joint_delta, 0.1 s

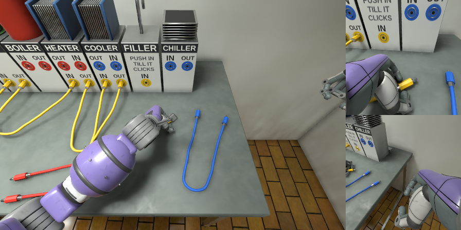R joints 102 90 -83 94 117 -65 -1, 418 -402 191, -26 41 -87, 96 17 -21, 16, tips 17 25 106, 17 69 108, 6 43 74, -10 40 66. L joints 38 21 -44 107 -1 -66 85, 501 14 -2, 21 -49 -85, -92 -39 0, 16, tips 17 -25 106, 17 -68 108, 6 -43 74, -9 -40 65. Torso joints 470. Base. Head 0 52. Camera 142 0 501, 62 0 -79, 0 -100 0

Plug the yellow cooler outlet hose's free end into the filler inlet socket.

R500500500500500500500499t500500500i500500500m500500500r500500500 L499499499498499503501493t501495501i501505500m500500500r500500501 B500500500 E501500
